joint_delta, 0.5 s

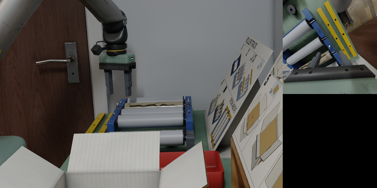R joints -7 36 54 101 -33 60 13, 386 370 116, 0 0 -100, -87 49 0, 60. Torso joints 464. Camera 575 -984 400, -9 97 -21, 100 7 -6

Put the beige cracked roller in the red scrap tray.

R396567334319553531922500
